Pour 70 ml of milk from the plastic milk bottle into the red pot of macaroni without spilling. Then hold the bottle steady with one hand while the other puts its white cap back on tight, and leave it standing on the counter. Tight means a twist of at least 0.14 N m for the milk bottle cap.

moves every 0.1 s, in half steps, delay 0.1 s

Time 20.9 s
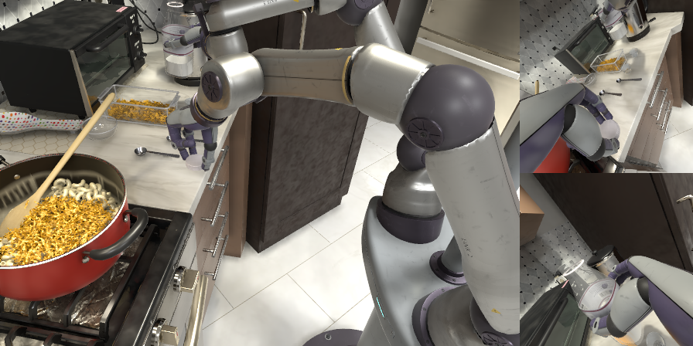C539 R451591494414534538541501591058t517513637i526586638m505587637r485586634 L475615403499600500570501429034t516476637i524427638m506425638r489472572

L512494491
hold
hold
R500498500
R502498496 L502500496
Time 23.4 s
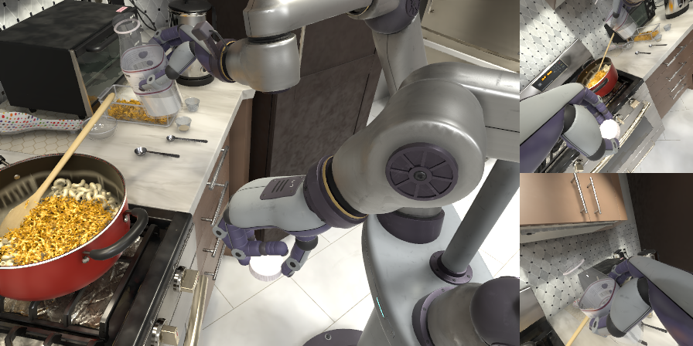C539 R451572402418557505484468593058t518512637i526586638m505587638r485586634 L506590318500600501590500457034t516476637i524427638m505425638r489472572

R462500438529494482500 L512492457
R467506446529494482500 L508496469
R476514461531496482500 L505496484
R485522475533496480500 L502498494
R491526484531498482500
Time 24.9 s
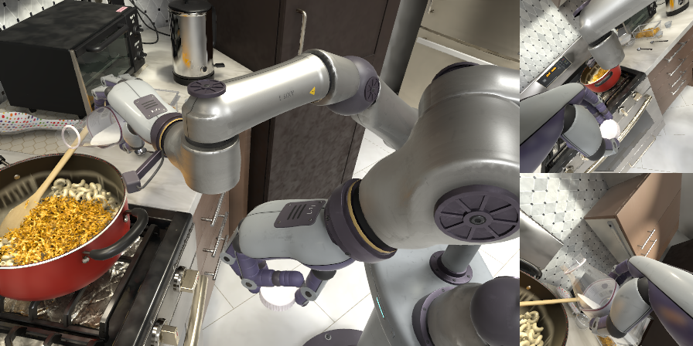C539 R442589386450566556452425545057t518512637i526586638m506587638r485585633 L508588311500600500590500457034t516476637i524427638m505425638r489472572

R498504498508500496500t501532494i498481497m500490498r500496500
R498502500504500498500
hold
R502498500
hold
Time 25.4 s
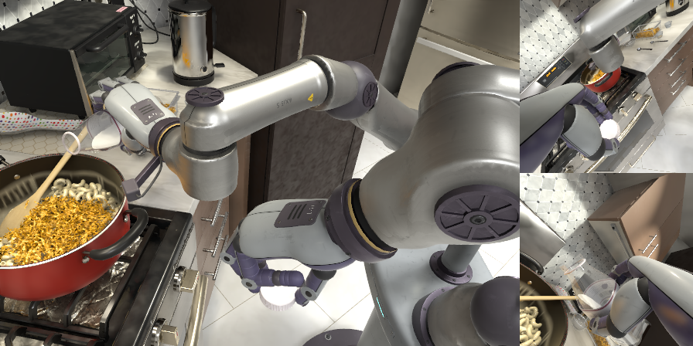C539 R441590386451565558450424542057t518512637i526585638m505586638r485585634 L508588311500600500590500457034t516476637i524427638m506425638r489472572

hold
hold
Ri498480497m500489498r500495499
hold
hold
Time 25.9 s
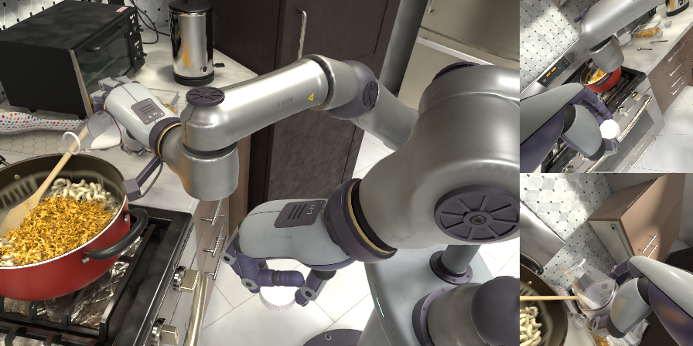C539 R441589386451565558450424542056t518512637i526585638m506585638r485584634 L508588311500600500590500457034t516476637i524427638m506425638r489472572

hold
Rt501534494i498480496m500489497
hold
hold
hold
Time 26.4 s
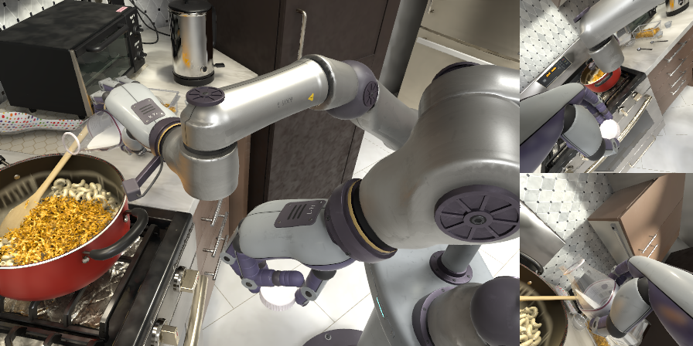C539 R441589386451565558450424542056t518512637i526585638m506585638r485584634 L508588311500600500590500457034t516476637i524427638m506425638r489472572

hold
hold
hold
hold
hold
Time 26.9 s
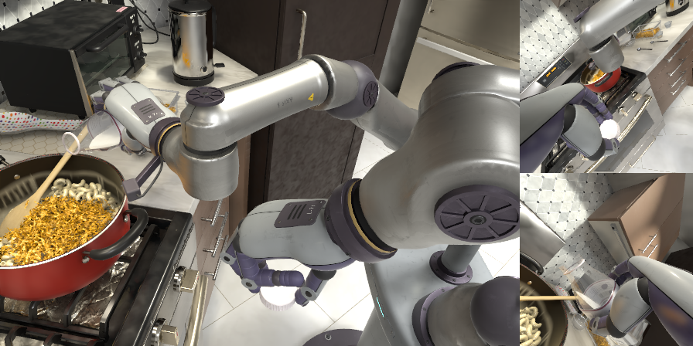C539 R441589386451565558450424542056t518512637i526585638m506585638r485584634 L508588311500600500590500457034t516476637i524427638m506425638r489472572

hold
hold
hold
hold
hold
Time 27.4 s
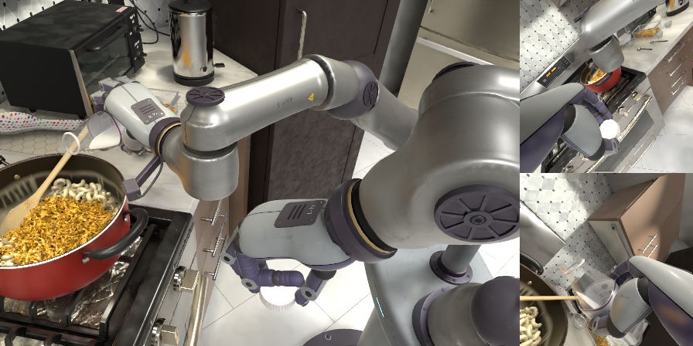C539 R441589386451565558450424542056t518512637i526585638m505585638r485584634 L508588311500600500590500457034t516476637i524427638m505425638r489472572

hold
hold
hold
hold
R498494498508500496500
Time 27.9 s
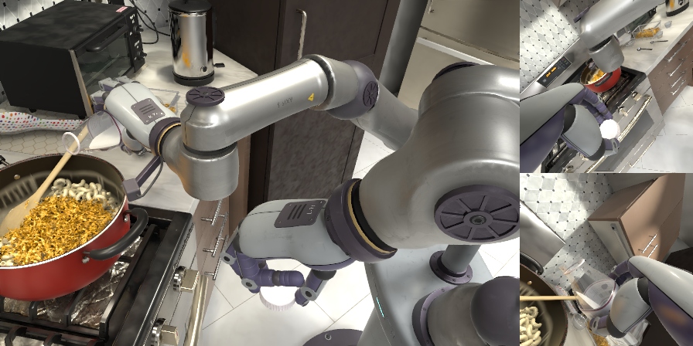C539 R441589386451565558450424542056t518512637i526585638m506585638r485584634 L508588311500600500590500457034t516476637i524427638m505425638r489472572

R498488498514500491500
R498486496516500491500
R500486496514500491500
R500488496514500491500
R498488498512500493500
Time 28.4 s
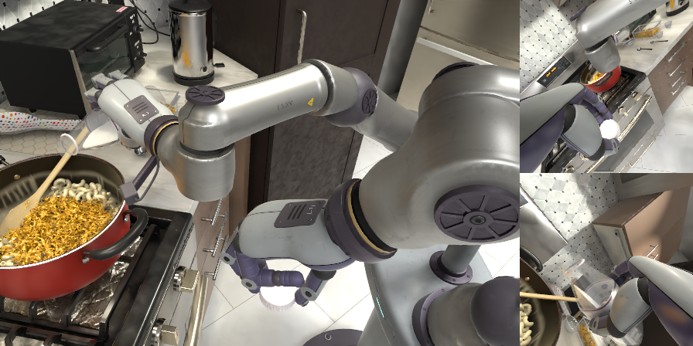C539 R441586385456561566444424533056t518512637i526585638m506585638r485584634 L508588311500600500590500457034t516476637i524427638m506425638r489472572

R498490496512498495500
R500490496510498495500
R500492496508500496500
R498494498506500498500
hold
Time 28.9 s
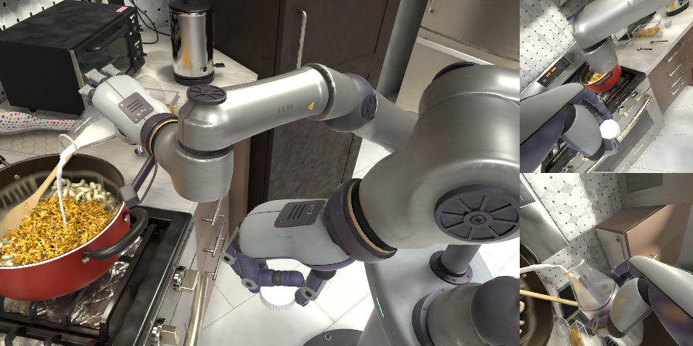C539 R441584385458557571441424526056t518512637i526585638m505585638r485584634 L508588311500600500590500457034t516476637i524427638m506425638r489472572

hold
hold
hold
hold
hold
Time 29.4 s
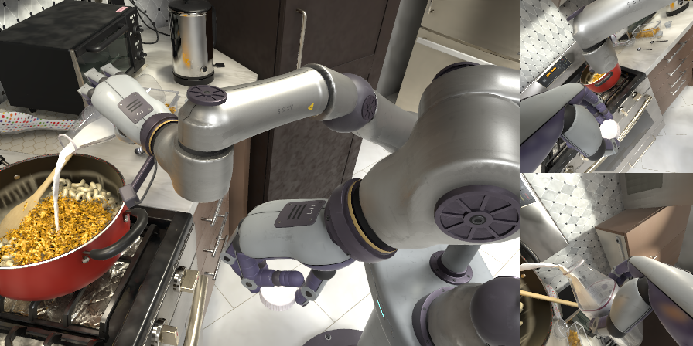C539 R441584385458556571441424526056t518512637i526585638m505585638r485584634 L508588311500600500590500457034t516476637i524427638m505425638r489472572

hold
hold
hold
R500500500500500498500
hold
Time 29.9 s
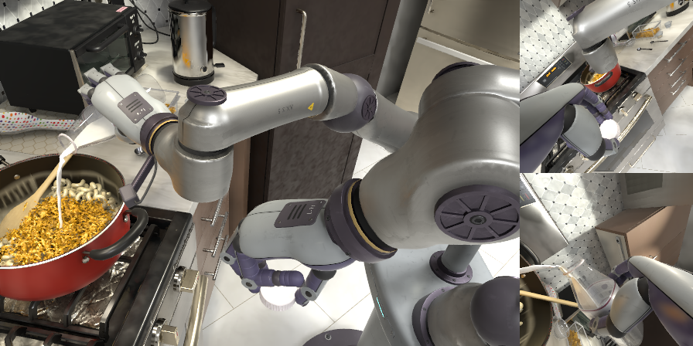C539 R441584385458557571441424526056t518512637i526585638m506585638r485584634 L508588311500600500590500457034t516476637i524427638m505425638r489472572

hold
hold
hold
hold
hold
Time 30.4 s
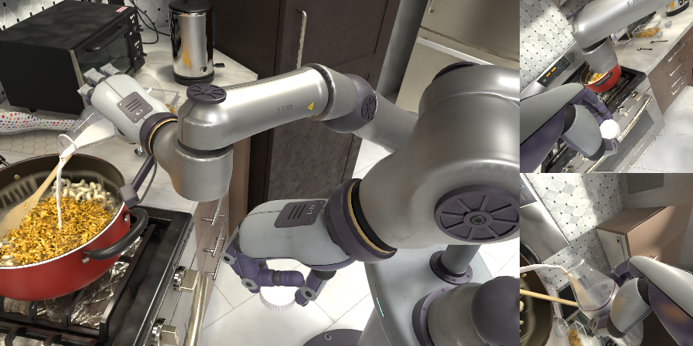C539 R441584385458557571440424526056t518512637i526585638m505585638r485584634 L508588311500600500590500457034t516476637i524427638m506425638r489472572

hold
hold
hold
hold
hold
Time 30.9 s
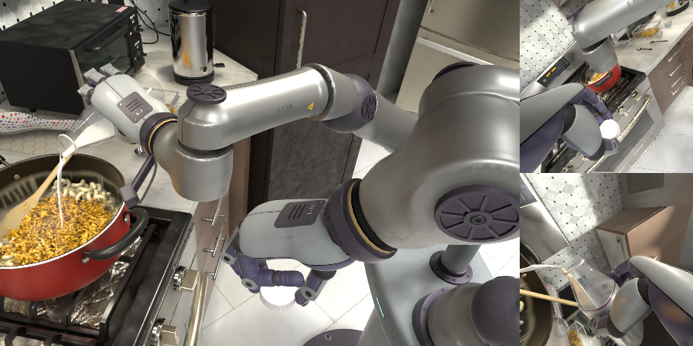C539 R441584385458557571440424526056t518512637i526585638m505585638r485584634 L508588311500600500590500457034t516476637i524427638m505425638r489472572

hold
hold
hold
hold
hold
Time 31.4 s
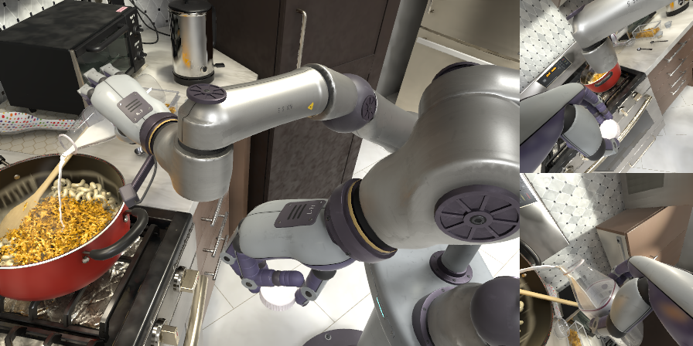C539 R441584385458557571440424526056t518512637i526585638m505585638r485584634 L508588311500600500590500457034t516476637i524427638m506425638r489472572

hold
R502506502492502506500
R504514504485502511500
R504516506483500511500
R502516504483500511500 L500500500500498500500
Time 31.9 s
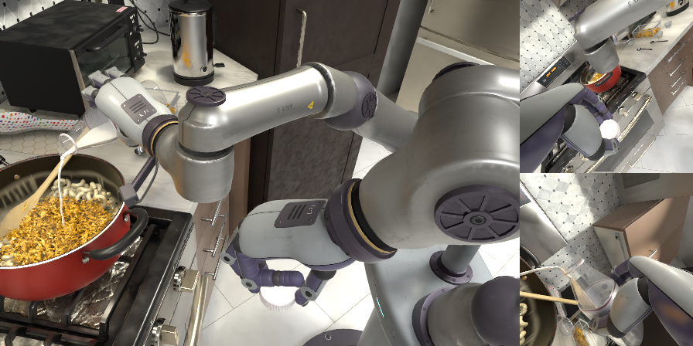C539 R441586385455560566445423533056t518512637i526585638m506585638r485584634 L508588311500600500590500457034t516476637i524427638m506425638r489472572

R502518504481500509500
R502516504482500509500
hold
R500502500496502500500
hold
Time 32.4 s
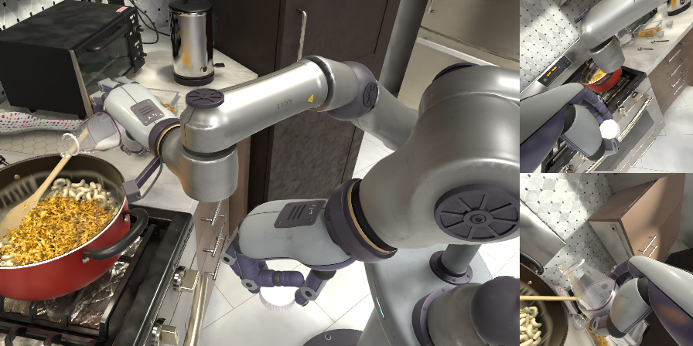C539 R441589386451565559450424542056t518512637i526585638m505585638r485584634 L508588311500600500591500458034t516476637i524427638m505425638r489472572

R500500500500500500500
hold
hold
hold
hold
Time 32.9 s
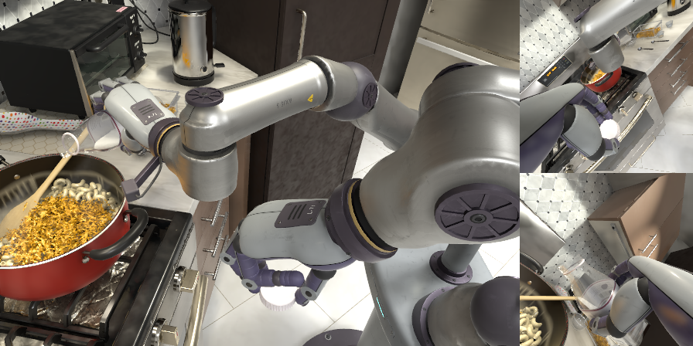C539 R441590386451565559450424543056t518512637i526585638m505585638r485584634 L508588311500600500591500457034t516476637i524427638m506425638r489472572

hold
hold
hold
hold
hold
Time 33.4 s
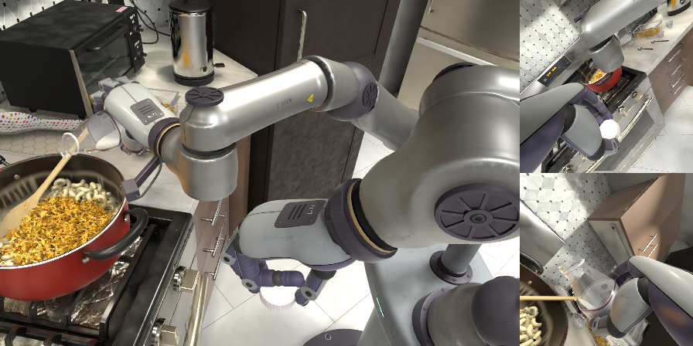C539 R441590386451565559450424543056t518512637i526585638m506585638r485584634 L508588311500600500591500457034t516476637i524427638m506425638r489472572

hold
hold
hold
hold
R502496502494500504500
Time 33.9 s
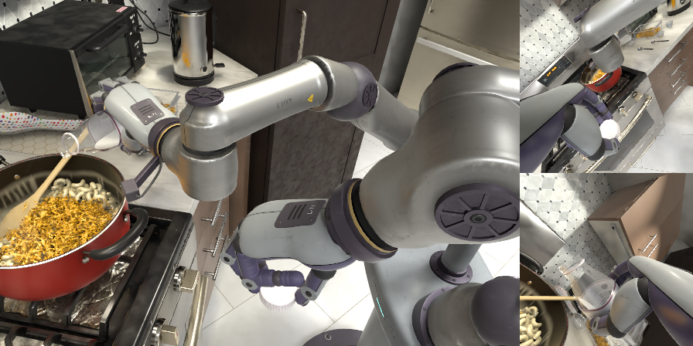C539 R441590386451565559450424543056t518512637i526585638m505585638r485584634 L508588311500600500591500457034t516476637i524427638m506425638r489472572

R504492504486500509500
R504486508479498513500
R505484510475498515500
R507478512473500516500
R507474510469500516500
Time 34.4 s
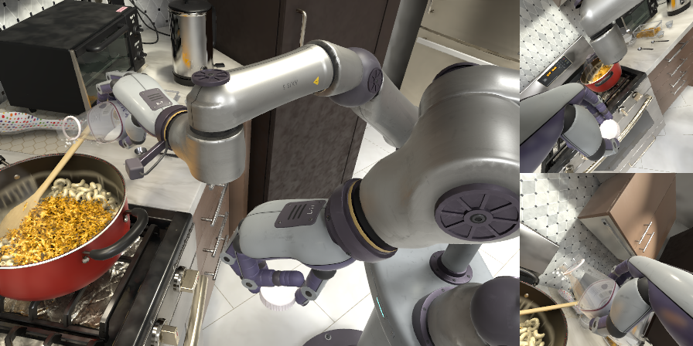C539 R442586387443569545459429557056t518512637i526585638m505585638r485584634 L508588311500600500591500457034t516476637i524427638m506425638r489472572

R507468512469500518500
R507466512469500518500 Lm500506498r500500499
R507464510469500518500
R506466508469500518500 L498500504
R506474508469498518500 L491498517
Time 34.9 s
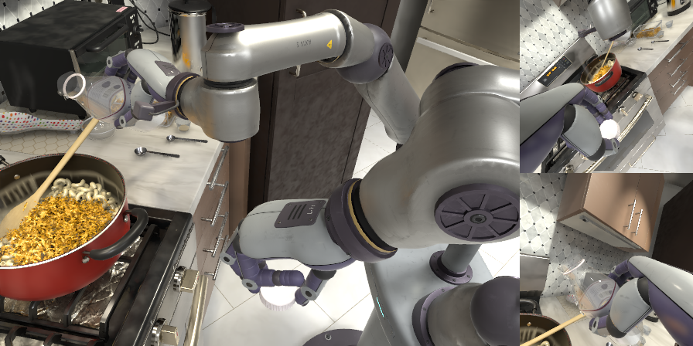C539 R443577389431568524470443577056t518512637i526585638m506585638r485584634 L508588311500600500591500458034t516476637i524427638m506425638r489472571

R509480512467498518500 L482494533
R515494515467498518500 L471490552500498500500
R521508519469496518500 L462490566500496500500
R523522523469494516500 L456488577500496500500
R528532526469494514500 L453486583500496500500
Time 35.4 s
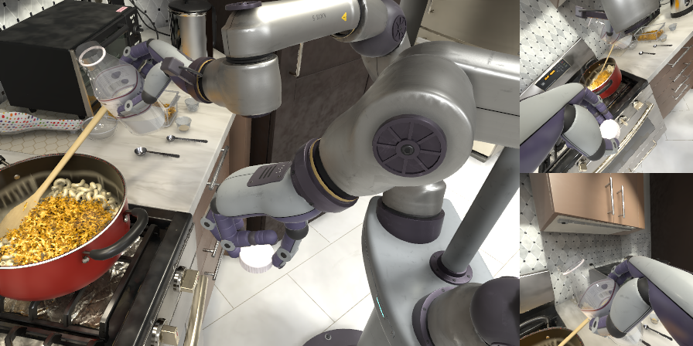C539 R447577392419559501475464590056t518512637i526585638m505585638r485584634 L500586326501600500591499460034t516476637i524427638m505425638r489472571

R530538530467494514500 L451486587500496502500
R532544530467492516500 L451486589502496502500
R532552530469492516500 L451486587502496500500
R532562530469492514500 L451488587500496500500
R530576530471490512500 L451492587500496502500
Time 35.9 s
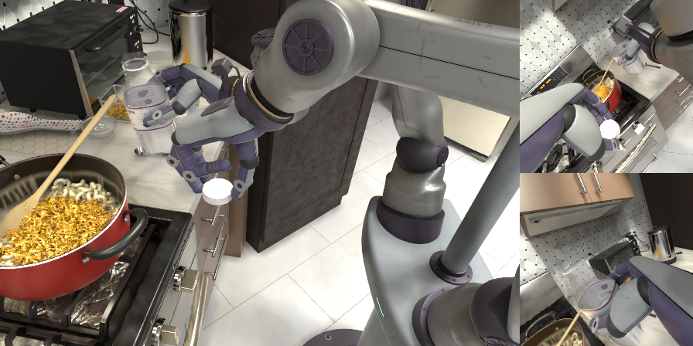C539 R455590400412543479472489595056t518512637i526585638m505585638r485584634 L486582350501600500593499463034t516476637i524427638m505425638r489472571

R526588527473490510500 L453494587500496502500
R513588517482492505500 L453496587500496502500
R502580508492494502500 L453498589502496502500
R498566502498496500500 L453504589502494500500
R498552502500498500500 L453506589
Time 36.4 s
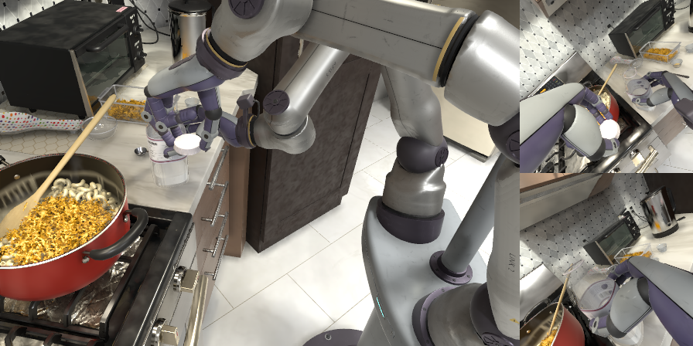C539 R458611403412535467465500594056t518512637i526585638m506585638r485584634 L473581374501600500595499468034t516476637i524427638m505425638r489472571

R498536502500498500500 L453508589500496502500
R500526500 L455508587500494502500
R500512502 L461508580
L464508566500498500500
L469508556500498500500
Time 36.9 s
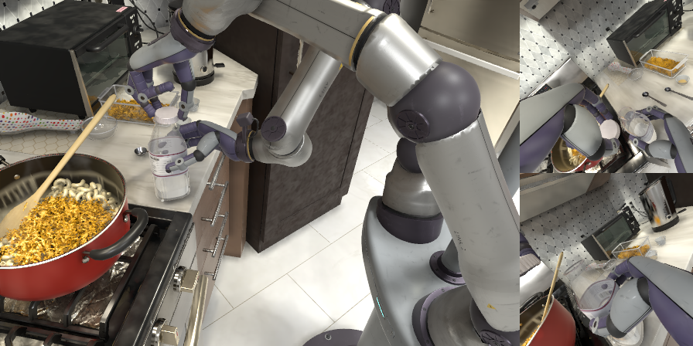C539 R458617404413535466464500593056t518512637i526585638m506585638r485584634 L462583396501600500596499471034t516476637i524427638m505425638r489472571

R500498500500498500500 L475508546
L482506531
R500500500 L489506519
L494504508
hold
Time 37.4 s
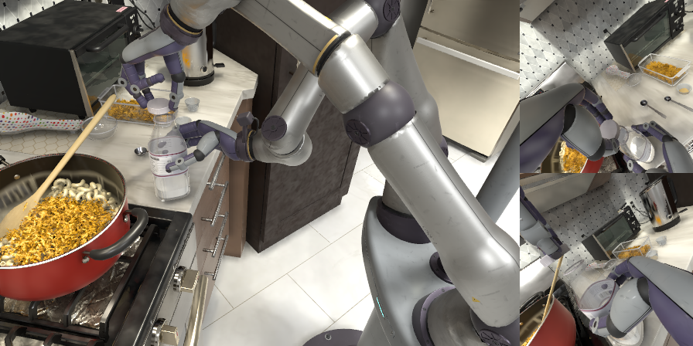C539 R458617404413535465463500593056t518512637i526585638m506585638r485584634 L457585404501600500596499472034t516476637i524427638m505425638r489472571

hold
hold
hold
hold
hold
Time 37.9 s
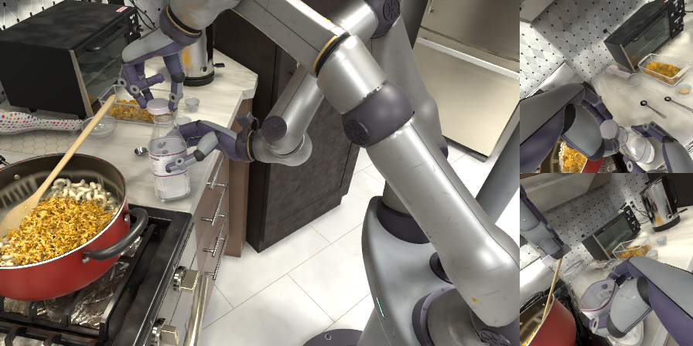C539 R458617404413535465463500593056t518512637i526585638m506585638r485584634 L457585404500600500596500472034t516476637i524427638m505425638r489472571

hold
hold
hold
hold
hold
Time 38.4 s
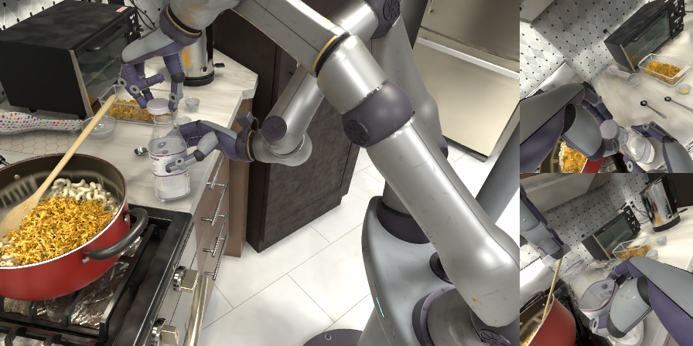C539 R458617404413535465463500593056t518512637i526585638m506585638r485584634 L457585404500600500596500472034t516476637i524427638m505425638r489472571

Rt502530495i498482497m500490498
R500504500t502526496i499484497m500491498r500497500
R500506500t501523497i499486497m500492498
R500508500t501521497i499487497m500493498r500498500
R500508500t501520498i499488498
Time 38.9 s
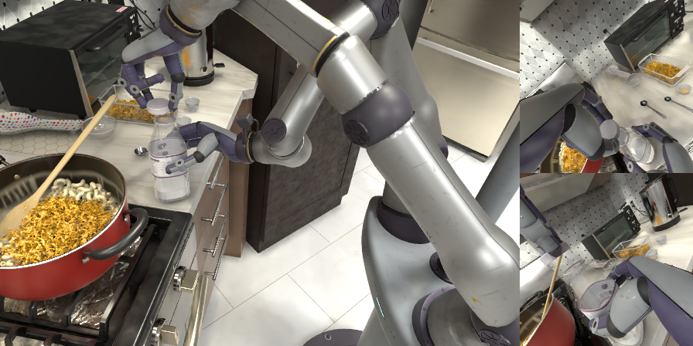C539 R458618403413535465463500593057t518511637i526585638m506585638r485584634 L457585404500600500596500472034t516476637i524427638m506425638r489472571

R500506502t501520498m500494498
R500504502t501519499i499489499m500494499
R500506500
R500506498
R500498500t501519498i499489498
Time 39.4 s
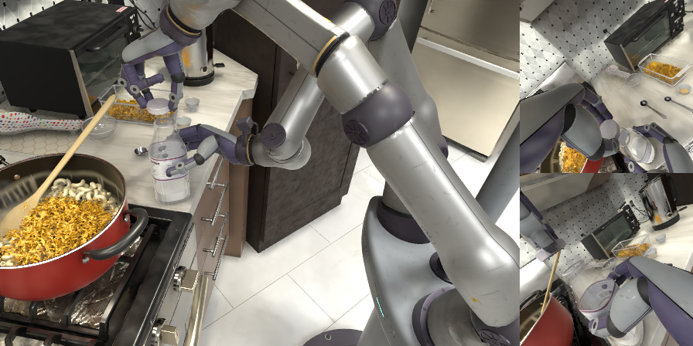C539 R458620404413534465463500593059t518510637i526585638m505586638r485584634 L457585404500600500596500472034t516476637i524427638m506425638r489472571

hold
hold
R500500500
hold
hold
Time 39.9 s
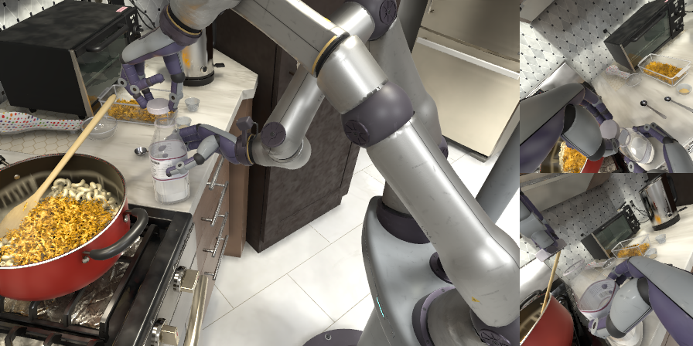C539 R458619404413535465463500593059t518510637i526585638m505586638r485584634 L457585404500600500596500472034t516476637i524427638m506425638r489472571

hold
hold
Rt500515499i499492499m500495499r500498500 L502502500500488500500
Rt500506500i500497500m500498500r500499500 L504506502500474500500t502480496i499512497m500508498
Rt500499500i500501500m500501500r500501500 L504508502500468500500t502478494i499513496m500509497
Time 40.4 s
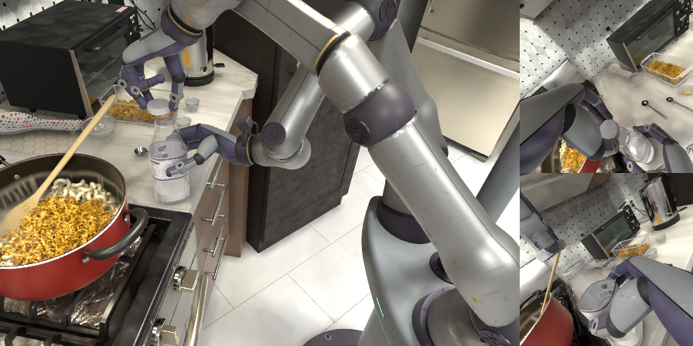C539 R458619404413535465463500593060t518509637i526586638m506586639r485585634 L458585404501600500598500481034t516476637i524427638m506425638r489472571

Rt500499500i500501500m500501500r500501500 L504508502500466500500
Rt500499500i500502500m500502500r500502500 L506508502498466502500m500510497
Rt500499500i500502500m500502500r500503500 L506508502498468502500t502478495
Rt500498500i500503500m500504500r500504500 L504506502500472500500
Ri500503500 L502506502500478500500
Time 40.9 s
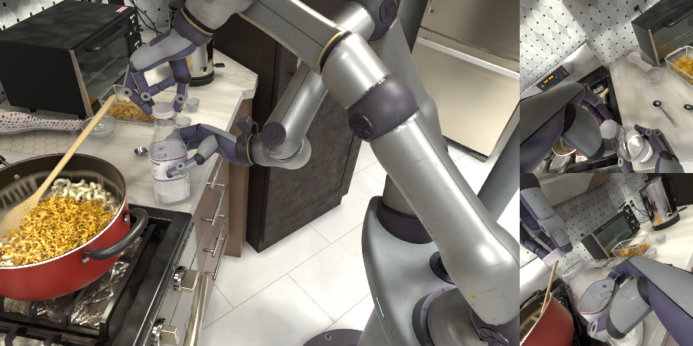C539 R458619404413535465463500593068t518505637i526589638m506590639r485588634 L459587405500600500599500511034t516476637i524427638m506425638r489472571

L502506502498488500500
Ri500501500
R500502500
Ri500499500
Rt499503500m500498499r500502500
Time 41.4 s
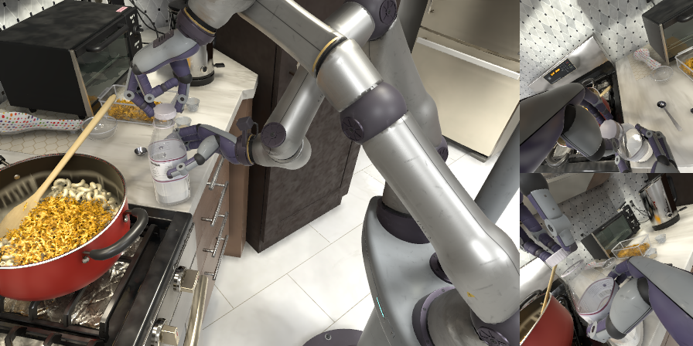C539 R458620404413535465463500593071t518504637i526591638m506592639r485590634 L459588405500600500599500517034t516476637i524427638m506425638r489472571

Rt499510500i500496500m500496499r500496500
Rt499517500i499492499m500494499
Rt499517500i499492499
Rt499513500i500495499m500496499
Rt499508500i500497500m500498499r500498499
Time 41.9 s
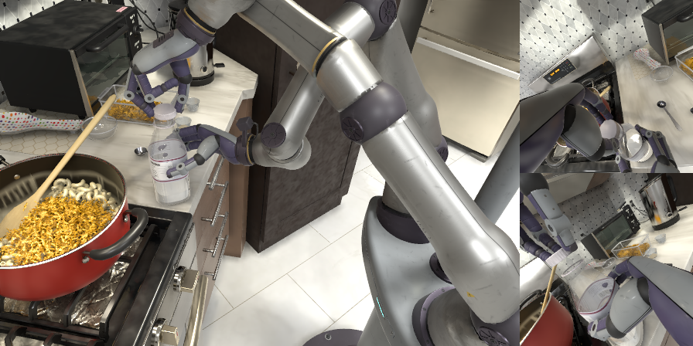C539 R458620404413535465463500593065t518507637i526589638m505589638r485588634 L459588405500600500599500517034t516476637i524427638m506425638r489472571

Rt499504500i500499500
Rt499502500i500500501m500499500
Rt499501500i500501500m500499500r500499500
Rt499501500m500500501
Rt499501500r500500501
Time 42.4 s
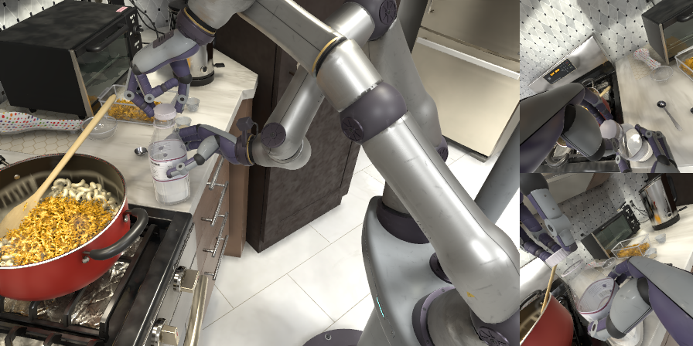C539 R458620404413535465463500593067t518506637i526590638m506590638r485588634 L459588405500600500599500517034t516476637i524427638m505425638r489472571

Rt499500500i500501500
Rm500500499
Rr500499499
Rt499503500i500499500m500499499
Rt499507500i500497500m500498500r500498499
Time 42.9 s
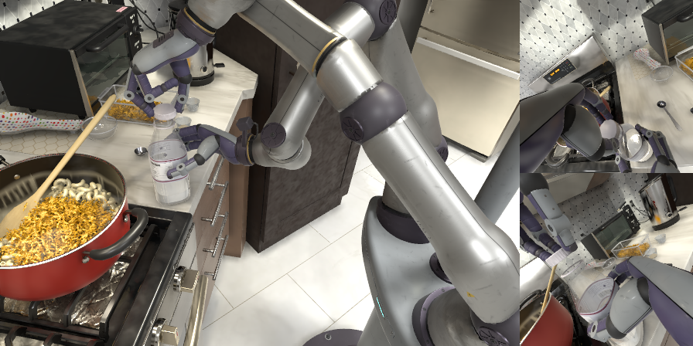C539 R458620404413535465463500593069t517505637i526591638m506590638r485588634 L459588405500600500599500517034t516476637i524427638m505425638r489472571

Rt500511500i500495500m500497500
hold
Rt499509500m500496500r500499500
Rt499506500i500497500m500497500
Rt499504500i500499500
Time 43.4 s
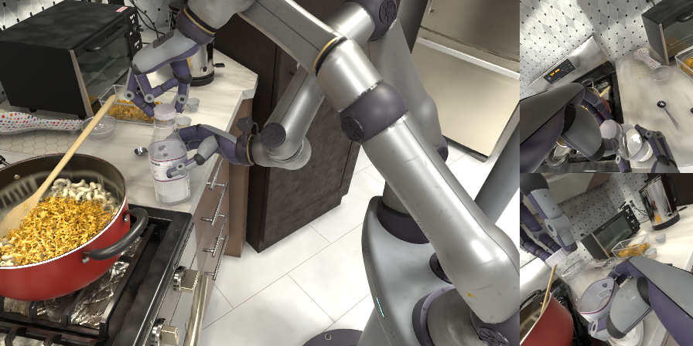C539 R458620404413535465463500593066t517507637i526589638m505589638r485588634 L459588405500600500599500517034t516476637i524427638m506425638r489472571

Rt499503500
Rt499502500m500499500
Ri500500499
Rt500502500
Rt500502500i500501500
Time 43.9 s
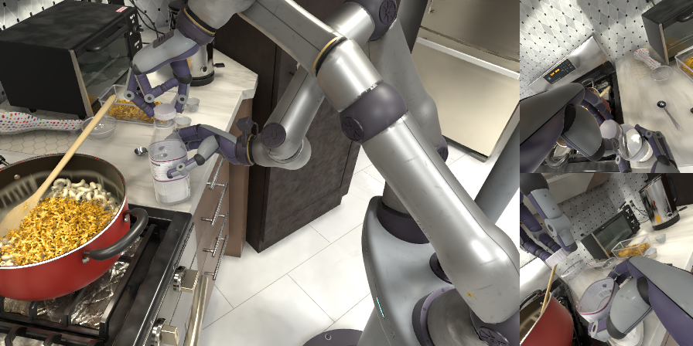C539 R458620404413535465463500593067t517506637i526589638m505589638r485588634 L459588405500600500599500517034t516476637i524427638m505425638r489472571

hold
Rt500502500
hold
Rr500500501
Rr500500501
